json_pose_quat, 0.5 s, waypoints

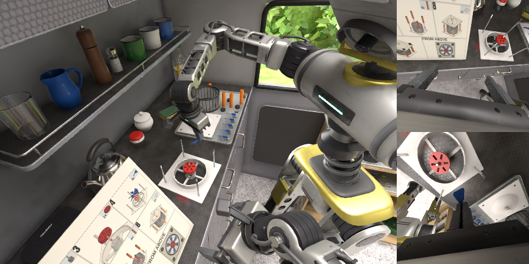R 366 -241 986, -18 -11 -98, 50 -87 0, 3. L 390 105 1002, 43 -47 -77, -74 -67 0, 110. Base. Camera 441 306 1491, -10 -74 -66, -98 20 -8
{"right": {"position": [0.366, -0.241, 0.986], "rotation": [0.029, 0.960, 0.258, -0.104], "gripper": 0.003}, "left": {"position": [0.390, 0.105, 1.002], "rotation": [0.137, 0.860, -0.379, 0.312], "gripper": 0.110}, "base": [0.000, 0.000, 0.000]}

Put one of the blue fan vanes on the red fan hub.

{"right": {"position": [0.435, -0.156, 0.985], "rotation": [0.043, 0.903, 0.417, -0.093], "gripper": 0.000}, "left": {"position": [0.389, 0.106, 1.002], "rotation": [0.137, 0.860, -0.380, 0.313]}}
